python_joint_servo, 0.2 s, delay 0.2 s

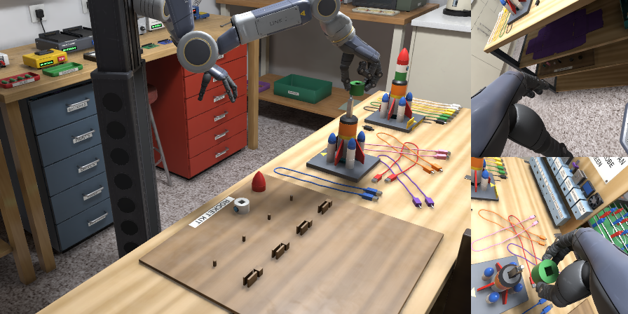R joints 24 26 -38 85 18 -68 1, 557 -131 1046, -2 5 -100, 96 27 0, 30, tips 15 24 124, 23 70 125, 6 70 125, -10 43 56, -22 42 50. L joints 66 -41 18 94 58 -62 -113, 124 254 856, 0 0 -100, -100 0 0, 96, tips 15 12 123, 21 -106 124, 4 -106 125, -13 -107 122, -28 -104 102. Torso joints 813. Base. Camera 417 -1309 1428, -13 88 -45, 99 14 -1
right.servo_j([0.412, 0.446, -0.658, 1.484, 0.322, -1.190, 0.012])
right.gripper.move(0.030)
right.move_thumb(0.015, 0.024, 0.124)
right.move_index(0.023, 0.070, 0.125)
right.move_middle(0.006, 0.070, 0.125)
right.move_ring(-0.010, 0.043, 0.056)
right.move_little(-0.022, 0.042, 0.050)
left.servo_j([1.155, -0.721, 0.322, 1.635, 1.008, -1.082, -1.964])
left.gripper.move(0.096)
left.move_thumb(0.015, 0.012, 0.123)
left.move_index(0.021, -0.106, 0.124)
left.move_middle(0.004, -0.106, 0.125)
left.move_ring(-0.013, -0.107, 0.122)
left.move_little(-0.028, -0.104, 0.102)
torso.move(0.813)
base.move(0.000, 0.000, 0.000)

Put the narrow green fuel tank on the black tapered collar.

right.servo_j([0.366, 0.437, -0.671, 1.475, 0.308, -1.173, 0.047])
right.gripper.move(0.016)
right.move_thumb(0.015, 0.033, 0.122)
right.move_index(0.023, 0.065, 0.124)
right.move_middle(0.006, 0.065, 0.124)
right.move_ring(-0.011, 0.042, 0.056)
